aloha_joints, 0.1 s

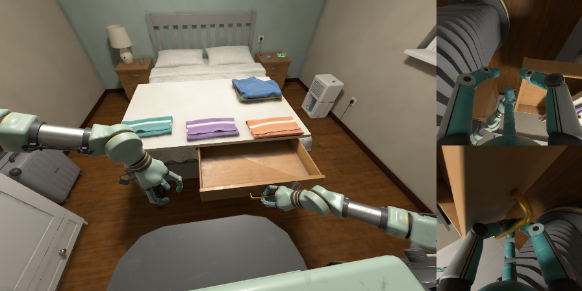R joints 10 65 -54 113 -144 29 34, 374 -260 746, 47 47 -75, -85 -1 -53, 0, tips 0 -6 145, 5 2 145, -4 5 146. L joints 101 39 -123 121 -97 55 90, 368 117 918, -12 -31 -94, 84 48 -26, 40, tips 0 28 147, 24 -14 147, -24 -14 147. Torso joints 401. Base. Head -8 48. Camera 88 -12 1435, 67 -9 -74, -14 -99 0
[1.767, 0.683, -2.155, 2.117, -1.696, 0.961, 1.570, 0.28, 0.000, 0.028, 0.147, 0.024, -0.014, 0.147, -0.024, -0.014, 0.147, 0.176, 1.131, -0.946, 1.978, -2.517, 0.509, 0.592, 0.00, 0.000, -0.006, 0.145, 0.005, 0.002, 0.145, -0.004, 0.005, 0.146, 0.401, 0.000, 0.000, 0.000, -0.141, 0.837]

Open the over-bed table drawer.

[1.769, 0.685, -2.156, 2.125, -1.701, 0.961, 1.579, 0.28, 0.000, 0.029, 0.147, 0.024, -0.014, 0.147, -0.024, -0.014, 0.147, 0.172, 1.145, -0.939, 1.988, -2.515, 0.501, 0.599, 0.26, 0.000, 0.019, 0.127, -0.025, -0.014, 0.117, 0.027, -0.015, 0.115, 0.401, 0.002, 0.000, 0.000, -0.142, 0.836]
